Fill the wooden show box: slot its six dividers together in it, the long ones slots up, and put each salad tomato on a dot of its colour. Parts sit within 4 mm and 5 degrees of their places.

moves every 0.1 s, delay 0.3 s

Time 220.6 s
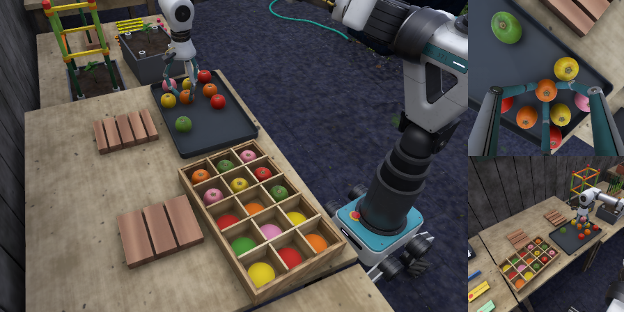C546 R461671496500600500450500586044t500473700i526516700m475514700e537594545

hold
hold
R501489500
R502478499
R503463494
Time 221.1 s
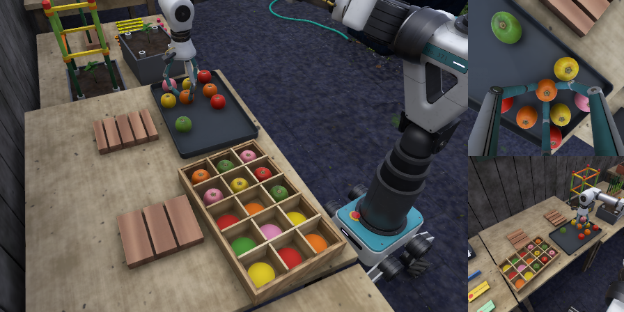C546 R461671496500600500450500586041t500474699i525515699m477514699e537594545

R507454488t500506499i494496499m508494498
R514455473t500504500i497498501m503498500
R521462458t500505500i496498500m504498500
R523475454t500499502i502501503m498501503
R517486467t500500502i501501503m498501503
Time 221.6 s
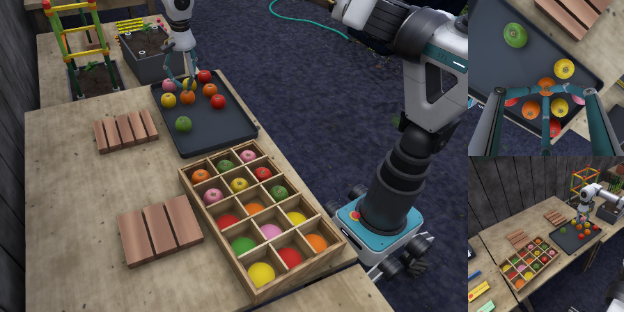C546 R462659493499600500450500586018t500484697i514508697m488507696e537591544

Rt500501501i500500502m500500502
Rt500504500i496498500m503498500
Rt500504500i496497500m504498500
Rt500504500i496497500m504498500
Rt500504500i496498500m504498500
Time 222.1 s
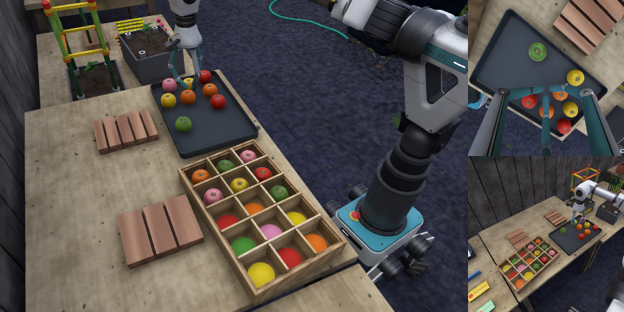C546 R468653481499600500450500586014t500487699i512507699m489506699e535589541

Rt500504500i496498500m504498500
Rt500504500i496498500m504498500
R500499502t500494500i504502500m495503500
R497502510t500488500i510506500m490506500
R493506520t500484500i514508500m486508500
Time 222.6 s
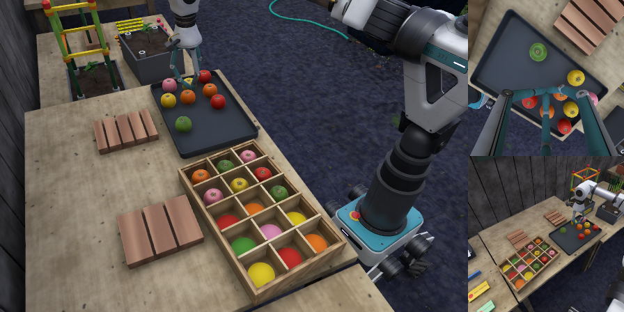C546 R468653481500600500450500586001t500494699i506504700m494504700e535589541

R487512533t500484500i515509500m485508500
R485517540t500486500i513507500m487507500
R486524536
R491527526
R496525514i501501500
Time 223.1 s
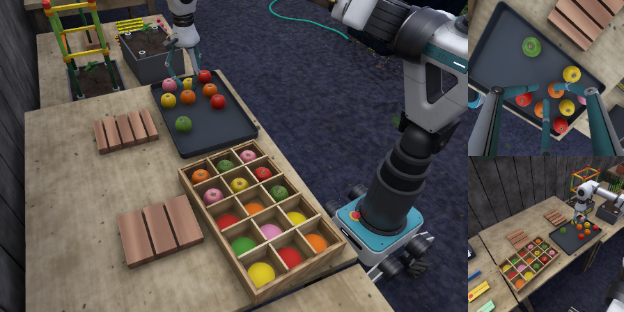C546 R464657490500600500450500586045t500470699i525514700m475514699e536591543

R499519506
hold
R501504500
hold
hold
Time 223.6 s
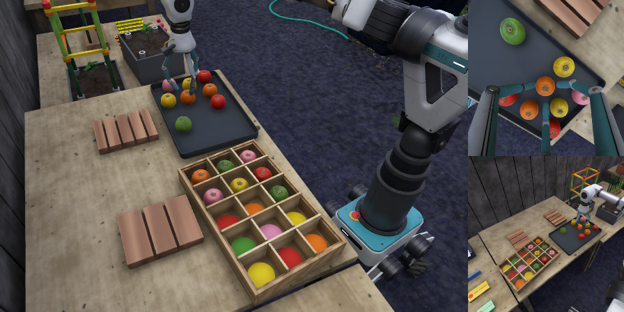C546 R461666497500600500450500586053t500467699i529516700m472516700e537594545

hold
R502504498
R503510498
R503514498
R502513499
R502508499500500500500
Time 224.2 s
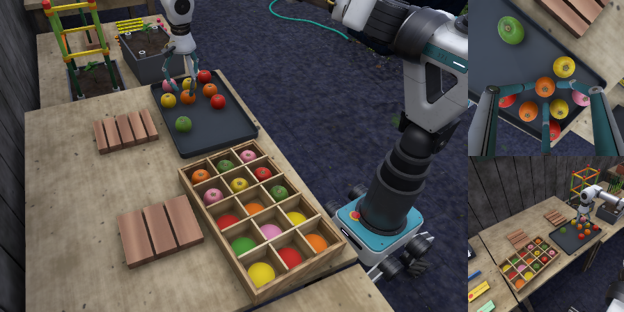C546 R461667496500600500450500586053t500467699i529517700m472516700e537594545

hold
hold
Rt500503500i497498500m502499500
Rt500505500i495497500m504498500
Rt500505500m504498500
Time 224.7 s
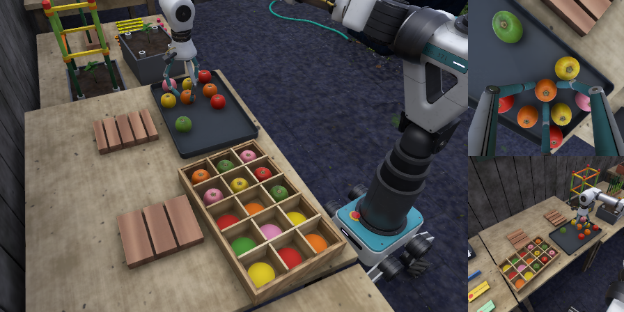C546 R462672496500600500450500586053t500467699i529517700m472516700e537595545

Rt500505500i495497500m504498500
Rt500501500i498499500m501499500
Rt500504499i493496498m506496498
Rt500509498i488493496m512493497
Rt500510497i487492496m513493496
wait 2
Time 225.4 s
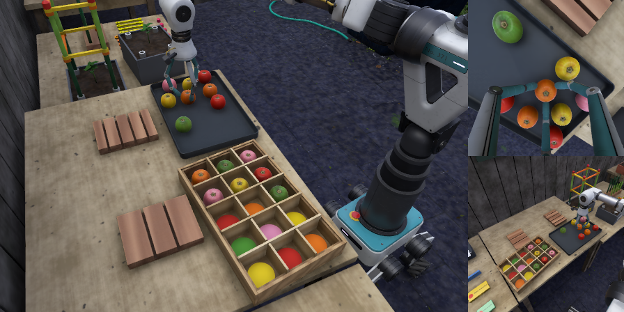C546 R462672496500600500450500586043t500472699i524514700m476514699e537595545

R501489500m511493497
R502479499t500508498
R503463495
R507454488e497488496
R513454473e493485491
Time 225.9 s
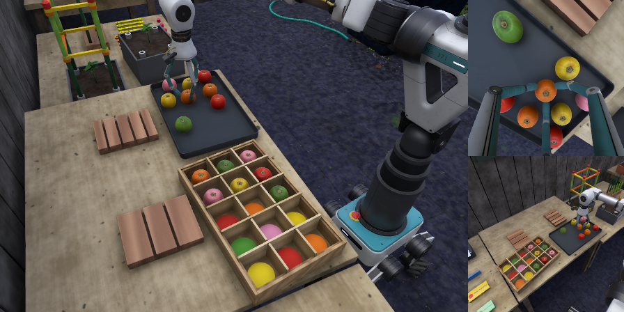C546 R461670496500600500450500586041t500473699i524514699m477514699e537595545

R520461458
R527474445
R531485437
R533492433
R534496432
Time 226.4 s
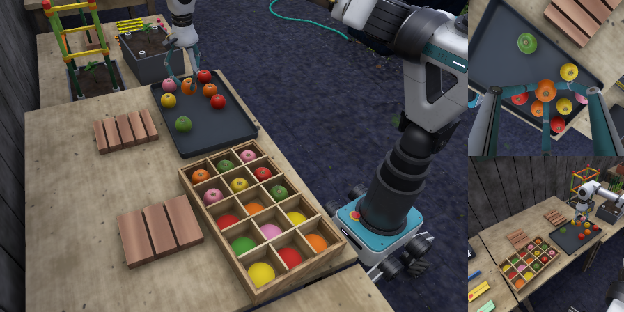C546 R466655485500600500450500586041t500473699i524514699m477514699e535590542

R534498431e482489472
R534499431
R533499431
R533498430
R533499431
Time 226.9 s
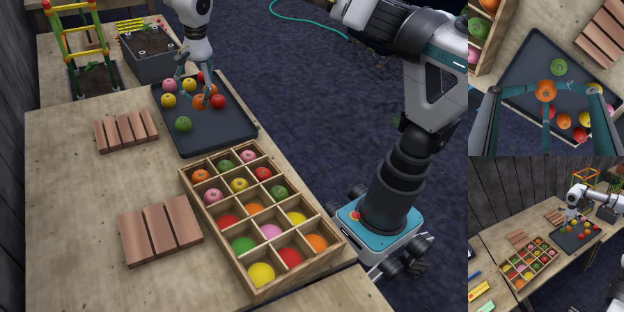C546 R478653459500600501450499586041t500473699i524514699m477514699e529586532

R534498430e482490455
R534498431e483489451
R534499431e485489449
R534499431i487493496m511492497
R534499431
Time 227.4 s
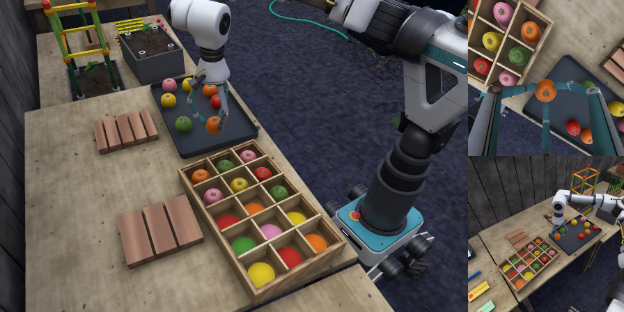C546 R491653431500600501450499586041t500473699i524514699m477514699e521581515

R533498431
R533498431
R534499431e497494439
R533500432500501499500
R531505438
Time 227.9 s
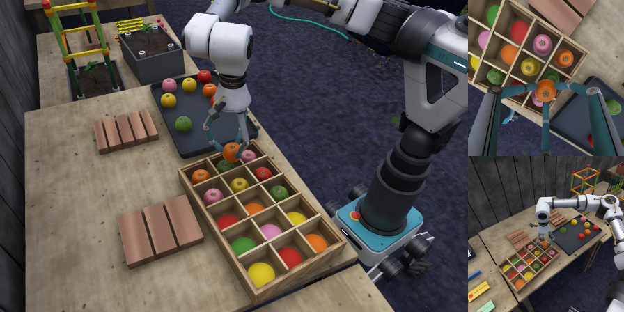C546 R503653404500600501450499586041t500473699i523514699m476513699e516578492

R526511446
R519521463499500500500
R512528478i489493497
R506528491
R503522497
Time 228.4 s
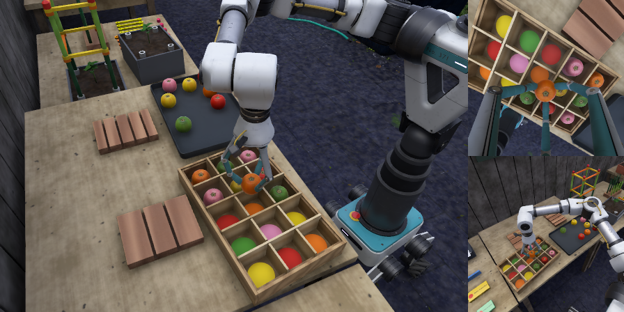C546 R514657381501600501450499587041t500473699i523514699m476513699e516578469

R501513499
R502507500
hold
R502502500t500506499i491494498m508495498
Rt500502499i497498499m502498499
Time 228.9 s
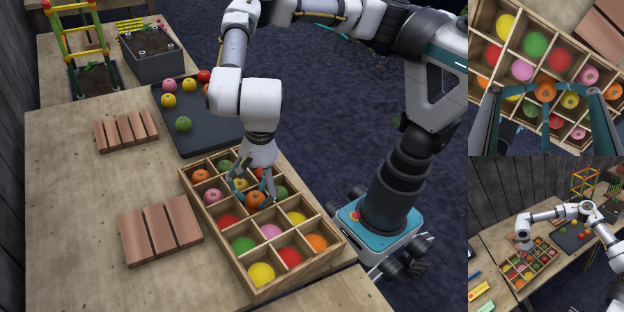C546 R515665378501600500450500587041t500473699i523513699m476513699e516582467

R501499500t500499500i500501500m499500500
R501497500t500499500i500501500m498500500
R502495500t500498500i501501500m497501500
Rt500499500
R502496500
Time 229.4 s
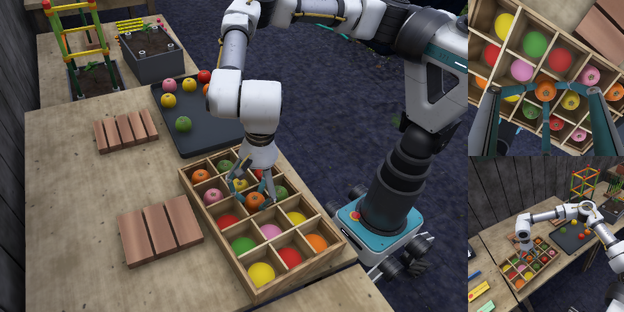C546 R515666378501600500450500587043t500472699i524514699m477514699e516582467

hold
Rm496501501
hold
hold
hold
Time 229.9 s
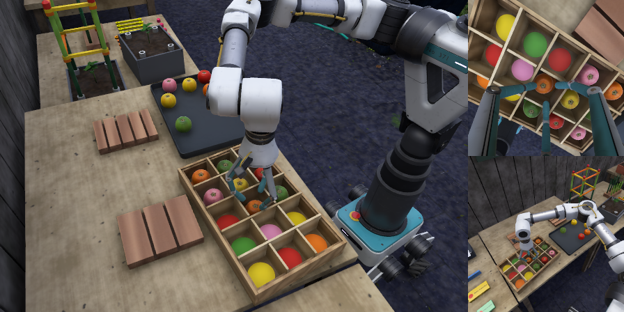C546 R515665378501600500450500587046t500471699i526515700m475515699e516582467

Rm497501501
R501500500
Rm496501501
Rm496501500
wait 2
R502497499500508501500t500504501i496498500m504498501
R502495498501515502500t500509501m508496501
R503496497501522502500t500504500i496498500m504498500
R503498496501524502500t500504500i496498500m504498500e502494493
R503502496501525502500t500503499i497498499m504498499
R502504496501526502500t500508498i493495497m509495497
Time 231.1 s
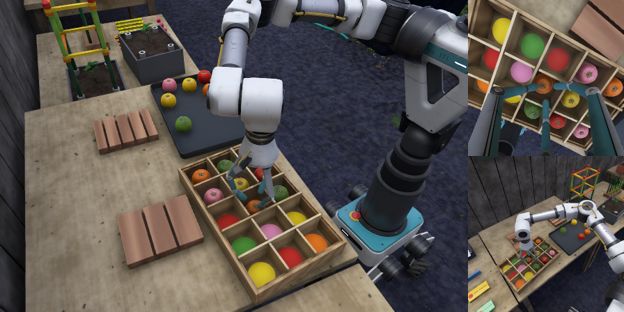C546 R515664378499600501461499592034t500477700i521513699m480512700e516581466

R502503497502526503500t500501500i499499500m501499500
R503502497501526503500t500497501m497501501
R503502497501525502500
R503502496501525502500i501501501
R502501496502525502500
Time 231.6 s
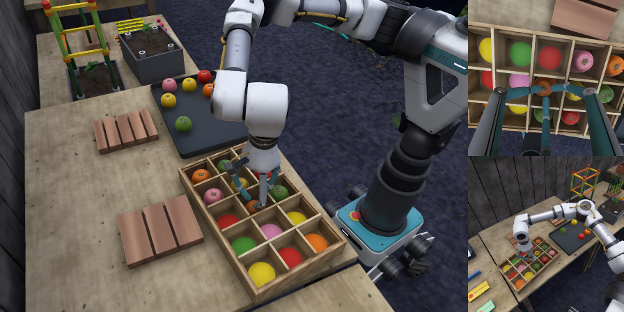C546 R515665377497600503495497600026t500480699i517510699m483509699e517579463

R502500496502526502500
R502500496502526502500
R503501496501524502500
R503502497501518502500
R502503499
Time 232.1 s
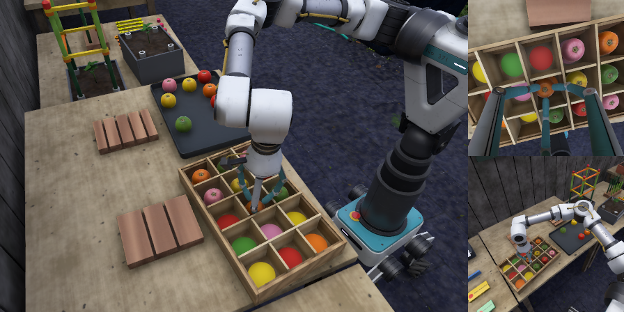C546 R515666376496600507530495595029t500479699i519511700m482510699e518579459

R501502501
R500501504
R500500505
R500500506
R500500506
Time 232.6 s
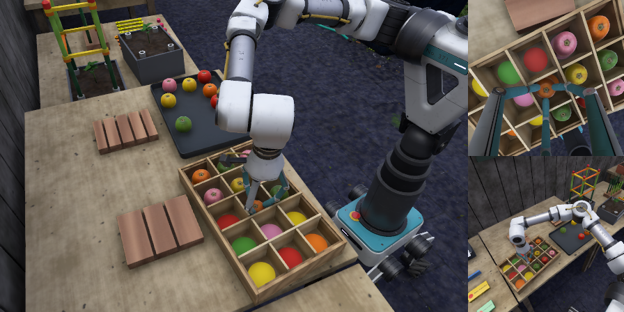C546 R516667375496600508544495589029t500479699i518511700m482510699e518579458

R500500506t500501500
R500499505
R500497503
R501495501m500502501e501496502
R501493500
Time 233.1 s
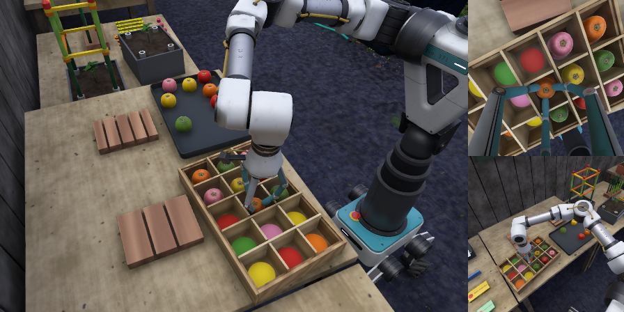C546 R515667378496600508544495589029t500479699i518511700m482509699e518579460

R502493500
hold
hold
hold
hold
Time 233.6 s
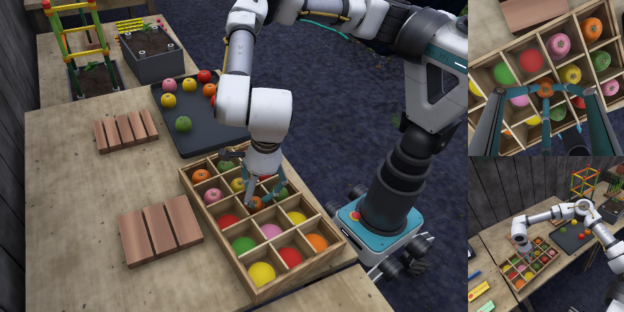C546 R515666378496600508544495590029t500480699i518510700m481511700e518577460

hold
R501499500498508500500t500499500
R500499500497515499500
R500499501497522498500t500499500
R500499502497524498500
R500500502496525498500
R500500502496526498500
